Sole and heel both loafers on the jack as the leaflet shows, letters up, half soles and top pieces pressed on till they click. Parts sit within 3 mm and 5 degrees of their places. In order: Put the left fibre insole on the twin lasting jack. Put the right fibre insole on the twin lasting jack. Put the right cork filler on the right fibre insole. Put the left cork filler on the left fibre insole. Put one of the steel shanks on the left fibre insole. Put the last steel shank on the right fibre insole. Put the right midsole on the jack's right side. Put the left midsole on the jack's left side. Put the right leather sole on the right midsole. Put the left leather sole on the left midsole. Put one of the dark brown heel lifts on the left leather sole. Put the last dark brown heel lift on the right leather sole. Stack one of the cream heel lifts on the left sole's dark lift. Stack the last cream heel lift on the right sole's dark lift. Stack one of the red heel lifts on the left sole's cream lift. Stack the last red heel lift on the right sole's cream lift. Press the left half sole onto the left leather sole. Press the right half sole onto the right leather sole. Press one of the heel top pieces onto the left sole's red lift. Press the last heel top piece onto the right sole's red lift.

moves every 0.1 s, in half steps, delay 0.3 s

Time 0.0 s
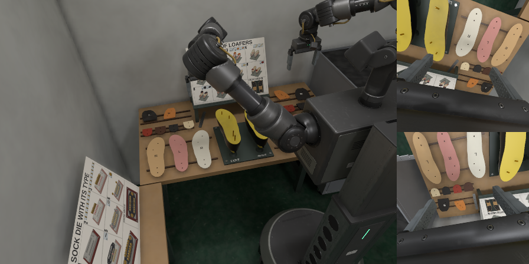C544 R602674521500600500402500479110e660588482 L491679491500600500402500479110e495601427

hold
R504502501500508500500 L507496492
R511506502500518500500 L515490482
R521512504500536500500 L529478465
R529518504500552500500 L544468447
R538522504500564500500e539512539 L555460433
R540522506500568500500e542514544 L560458427e523476425
R541524507500570500500 L560458427e532472423
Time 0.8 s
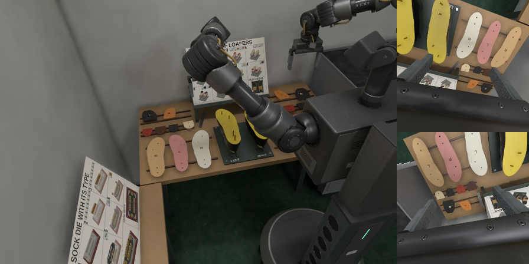C544 R605676521500600500400500496110e662589483 L495676486500600500402500479110e495601424

R539524508500572500500 L556460430e532476430
R541526507500572500500 L546466441
R539524508500572500500 L534476458
R539524508500570500500 L520486477
R539524508500572500500
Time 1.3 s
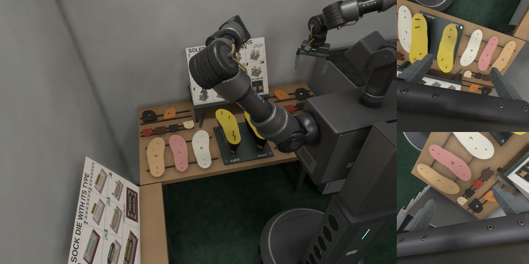C544 R614681523500600500415500553110e671592492 L509666469500600501402500479110e500596406

R536522506500572500500
R534522507500572498500 L500500500
R536522506500572498500e529514518
R541526507500572500500e534514517
R544528507500572500500
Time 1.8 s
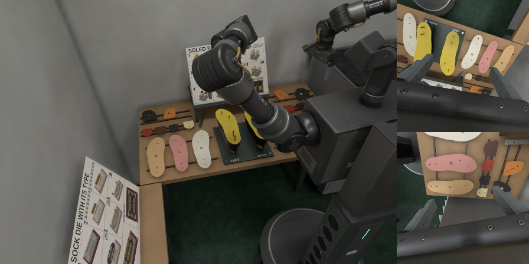C544 R624687525499600500462500592110e681595499 L512664465500600500402500479110e502595400

R545528509500572500500
R542526507500572500500
R539524508500572500500
R538524506500572500500
R538524506500572500500e531516512
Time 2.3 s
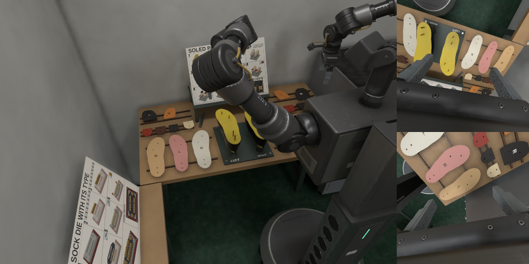C544 R634694527500600500523500597110e689600504 L512664464500600500402500479110e502595400

R541524507500572500500
R541524507500570498500
R541524507500570498500
R536524506500568500500
R530520506500556500500
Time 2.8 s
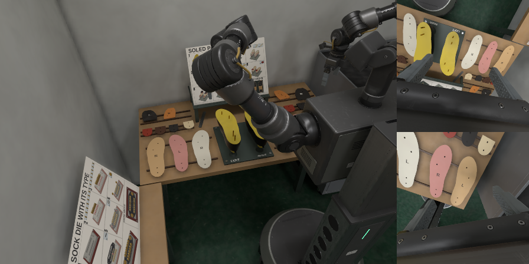C544 R644700528499600500575501566110e699604508 L512664464500600500402500479110e502595400

R523514503500540500500e516506500
R513506501502524500500e508500498
Re502498498
R500500500
hold
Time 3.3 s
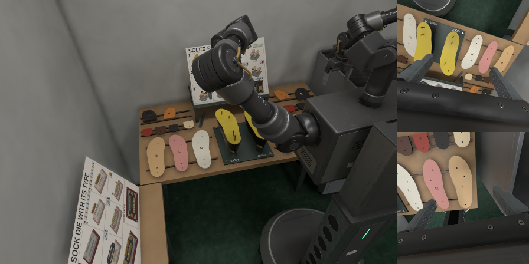C544 R651705530500600500597501524110e706609511 L512664465500600500402500479110e502595400

hold
hold
hold
L499498496502502500500
L497498495503504497500
L496498491505506495500
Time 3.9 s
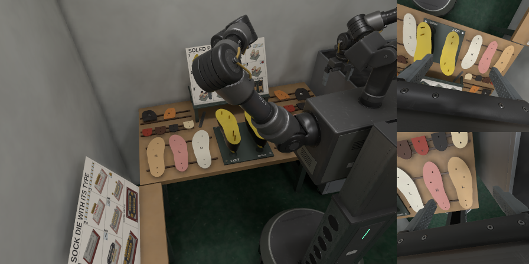C544 R651705530500600500598500521110e706609511 L512664465500600500402500479110e502595400

L495496489507508494500
L495494485509510494500e490516465
L494494483509512494500e491518461
L494496481510514492500e486524456
L496496480514518491500e481532453
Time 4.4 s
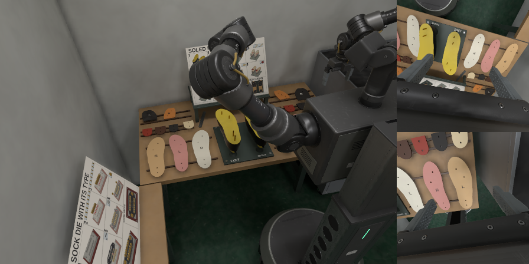C544 R651705530500600500598500521110e706609511 L511663463503600504401504483110e500597396

L493496479516522488500e478538447
L495498479518524488500e476546448
L497500478520526489500e474552448
L500500480523530491500e474558448
L502502481525534491500e473562453
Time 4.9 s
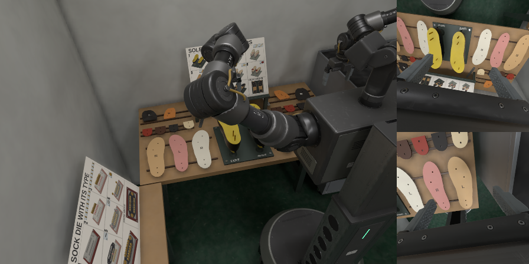C544 R651705530500600500598500521110e706609511 L510662458513598514401513499110e496604385

L507502484526538490500e470570457
L510504488528540490500e470574464
L512504489531544491500
L515504493533548493500
L520504496536550496500
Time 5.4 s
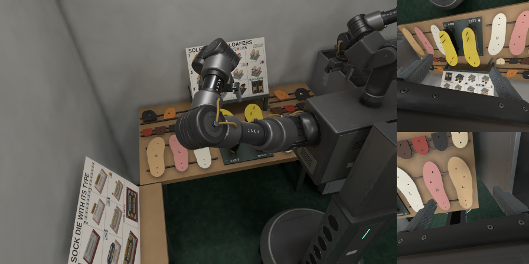C544 R651705530500600500598500521110e706609511 L510662453528592529407519530110e490619373

L523502501538552498500
L528500504541554501500
L532496507542556503500
L537494508542560505500e466570530
L539492510545562509500e465566545
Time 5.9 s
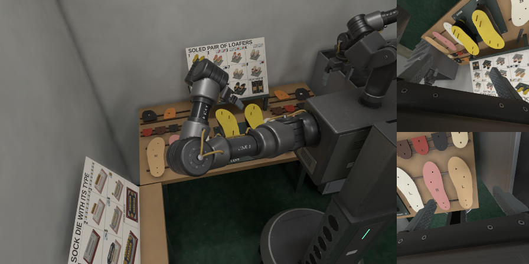C544 R651705530500600500598500521110e706609511 L515663452546579540429506570110e481640368

L541488509547562510500e467560556
L543484509548562514500e469548564
L547482508549564516500e471536566
L548482506547564518500e476520569
L550480503547562520500e477508573
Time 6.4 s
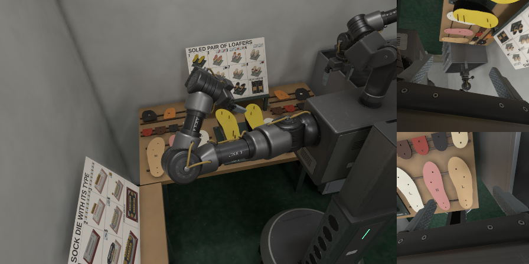C544 R651705530500600500598500521110e706609511 L524661454563567539474470592110e472658376

L548476502548562522500
L549476499549562526500e487488572
L547480500545560527500e492474575
L551486517539558526500e498456584
L552500552521548522500e504442602
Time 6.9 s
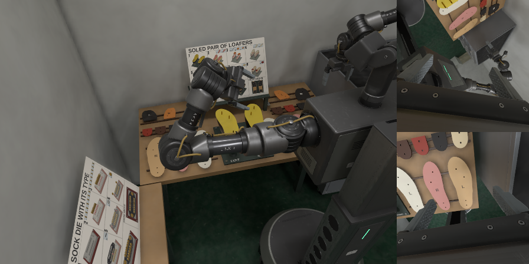C544 R651705530500600500598500521110e706609511 L536656455570565530530435570110e467662394

L550520589501530514500e511442614
L546544609486514509500e517452617
L544564609482504510500e522466612
L540576600482500512500e529470606
L536582588483498516500e534472599
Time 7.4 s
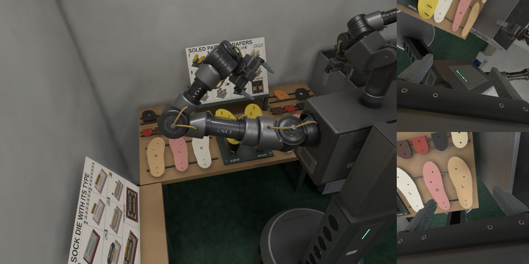C544 R651705530500600501598500521110e706609510 L548657467567573515564433538110e467651418

L531586577484496520500e537476594
L527590568486496521500e539480586
L521590559488498521500e539484575
L515588548491498523500e540486569
L509582539493498522500e538488559
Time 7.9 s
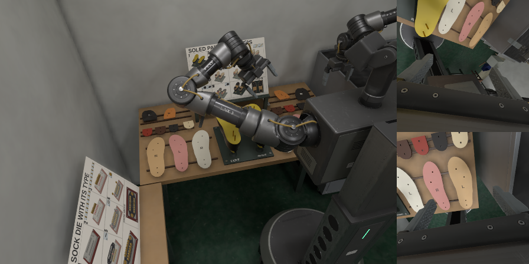C544 R651705530500600500598500521110e706609511 L558676489557582502572449547110e474643444

L503574532495498522500e534490552
L500568529496500519500e533492546
L499558523498500517500e529494539
L496550517498500517500e526496533
L494540511499500515500e522496526
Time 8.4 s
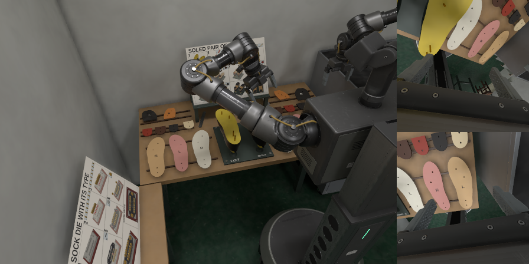C544 R651705530500600500598500521110e706609510 L560696500541591496580467550110e484639461

L496530509498500511500e519496520
L497520507499500506500e513496513
L497510503501500504500
L498504500
hold
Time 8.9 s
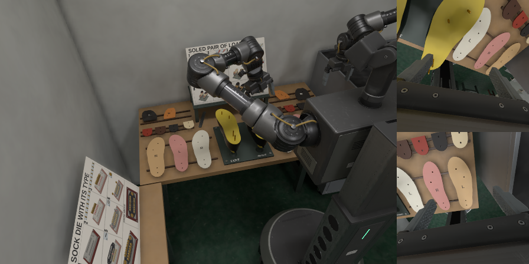C544 R651705530500600500598500521110e706609511 L560707504530595493584477550110e490638469

hold
L498498502501504504500
L497498503502508508500e515478505
L493496506505514513500e528458504
L490492508506518517500e536446504
L486490511509524521500e542440507
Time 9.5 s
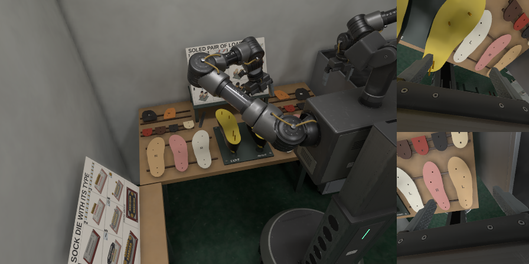C544 R651705530500600500598500521110e706609511 L559708504528596494585479549110e491637470

L484490512509524523500e545446509
L484492512509524523500e544450507
L486492509507520521500e542454503
L490492508505516515500e533464503
L493494506505512511500
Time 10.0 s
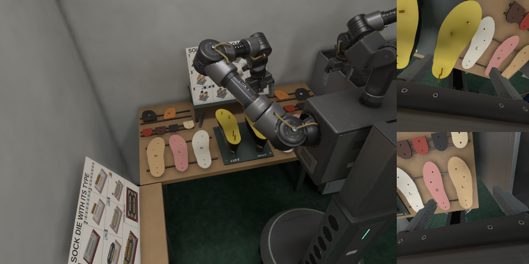C544 R651705530500600500598500521110e706609511 L556706506512599496594490533110e500625471

hold
hold
hold
B500500502
B500500507
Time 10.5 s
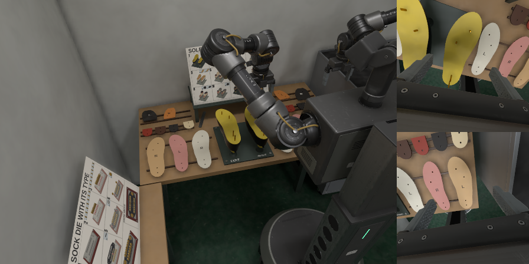C544 R652705530500600500598500521110e706609511 L554705508500600500598500521110e506618472

B500500515
B500500524
B500500532
L498500498 B500500540
L498500498 B500500547
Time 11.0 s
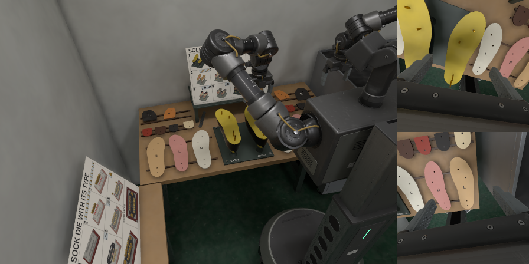C544 R648705530500600500597500524110e704609512 L552705506500600500597500524110e505618470

R498500498 B500500554
L498500498 B500500560
B500500565
B500500570
R500498500 B500500575
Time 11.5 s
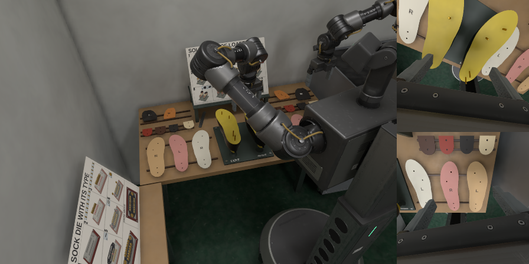C544 R628705532500600500592500540110e688609523 L536705493500600500592500539110e497618451

R500498500 B500500580
B500500584
L500500498 B500500587
B500500588
R500500498 B500500588
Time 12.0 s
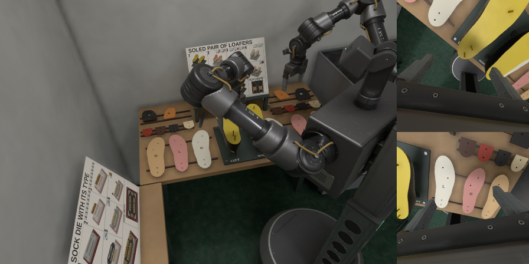C544 R596705528500600500578500562110e657609534 L518705466500600500578500562110e491618417

B500500588
B500500586
B500500586
B500500584
B500500581
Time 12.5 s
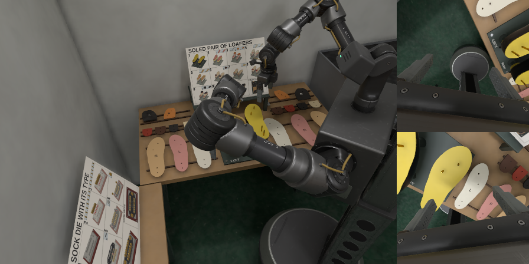C544 R560705513500600500555500583110e616609537 L505705429500600500555500583110e495618374

B500500577
B500500570
B500500566
B500500560
B500500555
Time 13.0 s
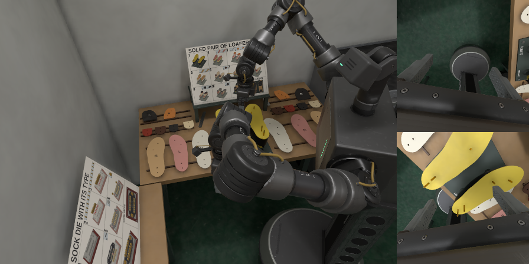C544 R533705489500600500529500596110e579609529 L505705393500600500529500596110e511618337

R502500502 B500500547
L500500502 B500500540
B500500532
B500500523
R500500502 L501498504 B500500515
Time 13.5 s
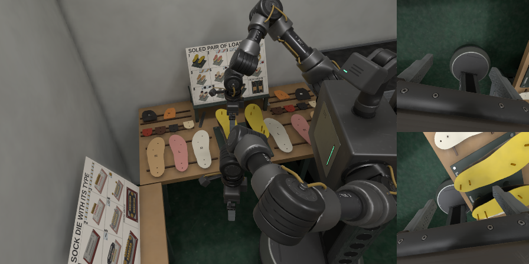C544 R519705469500600500509500600110e555609516 L510705369500600500510500600110e529618315

R501500504 B500500507
B504500502
B514500500
L496502501 B526500499
R492502500500500498500 B538500499
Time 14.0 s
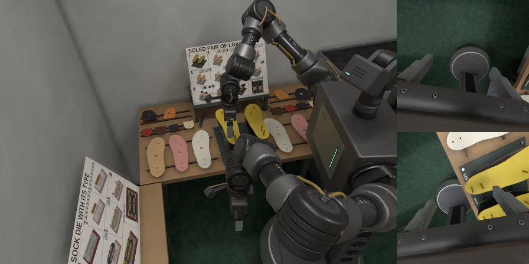C544 R516705462500600500503500600110e547609511 L513705362500600500503500600110e536618308

B548500500
B557500500
B563500500
B566500500
B569500500
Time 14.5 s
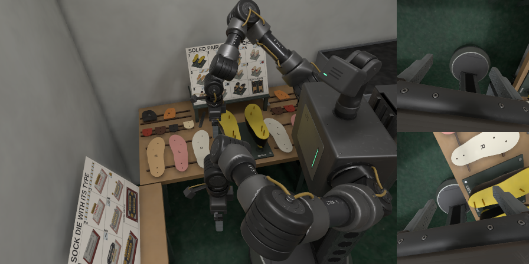C544 R498705463500600500503500600110e533609511 L495705363500600500503500600110e522618308

R498502498 B568500500
B566500501
B561500501
B553500500
B545500500
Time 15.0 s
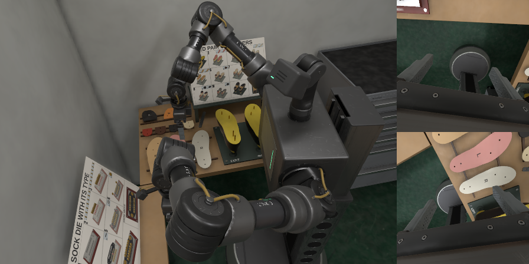C544 R463705464500600500503500600110e499609512 L460705364500600500503500600110e488618309

B534500500
B523500500
B510500500
B502500497
B499500491
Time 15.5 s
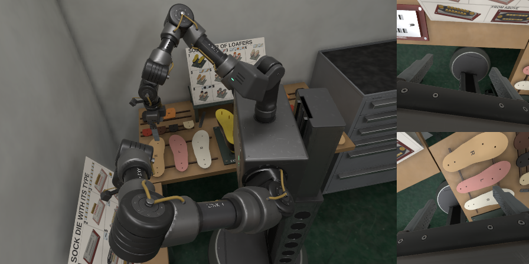C544 R439705465500600500503500600110e473609513 L436705365501600500503500600110e462618310

B500500482
B500500473
R497502505 B500500465
L499500504 B500500458
B500500451
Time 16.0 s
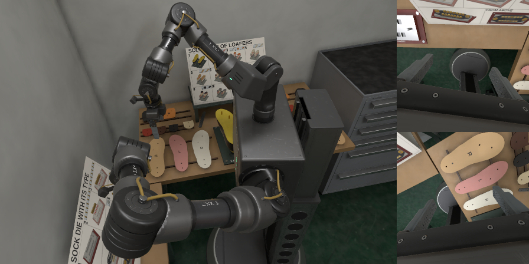C544 R441705468500600500506500600110e472609515 L434705368500600500506500600110e457618312

B500500445
B500500439
B500500433
B500500429
R502500502 B500500423
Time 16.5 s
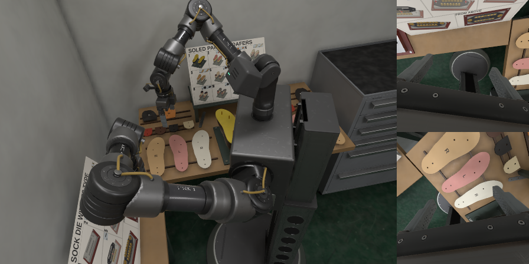C544 R452705486500600500523500597110e490609526 L428705389500600500523500597110e442618328

L502498502 B500500420
B500500417
B500500415
B500500412
B500500412
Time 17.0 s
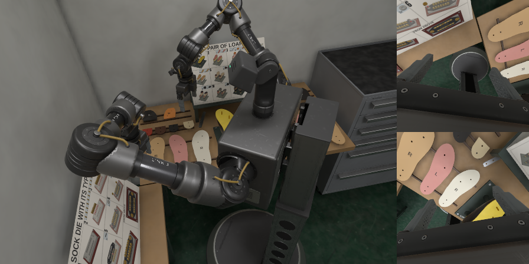C544 R475705510500600500548500588110e522609538 L427705422500600500548500588110e424618359

B500500412
B500500414
B500500414
B500500416
B500500419
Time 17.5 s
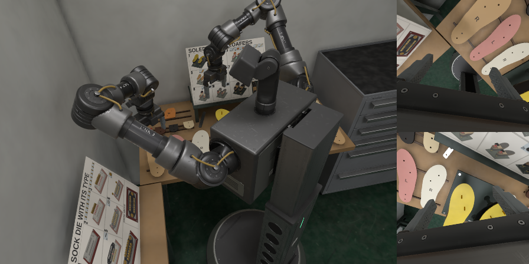C544 R509705528500600500573500568110e562609540 L436705460500600500573500568110e414618400

B500500423
B500500428
B500500431
B500500437
B500500443
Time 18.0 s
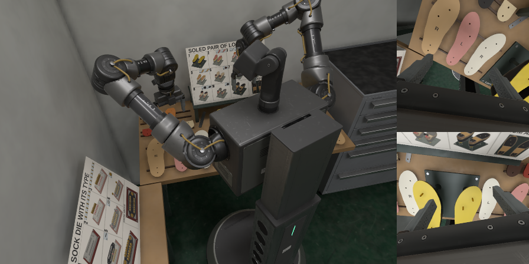C544 R545705535500600500590500545110e599609531 L455705490500600499590500544110e417618440

B500500450
B500500457
R498500498 L498500498 B500500464
B500500472
L498500498 B500500480
